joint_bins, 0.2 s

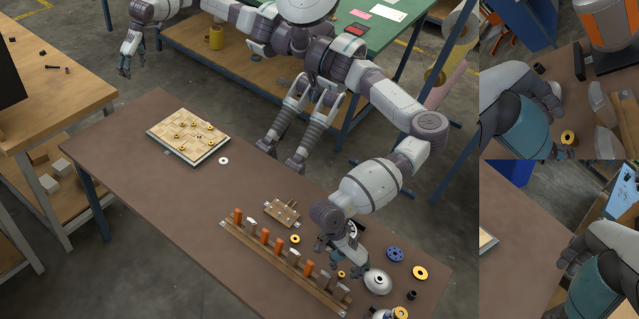R joints 145 100 -100 116 87 -66 8, 579 -556 206, 0 0 -100, 99 17 0, 79, tips 21 8 153, 30 108 155, 6 107 155. L joints 141 63 -124 86 72 -97 131, 717 636 66, -1 -1 -100, 34 -94 1, 42, tips 21 -27 154, 29 -89 155, 6 -89 155. Torso joints 352. Base. Camera 1453 703 1243, -55 -40 -73, -64 77 6

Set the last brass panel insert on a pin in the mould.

128 128 128 128 128 128 128 170 128 128 128 128 128 128 128 128 128 128 128 128 128 128 128 128 90 128 128 128 128 128 128 128 128 128 128 128 128 128
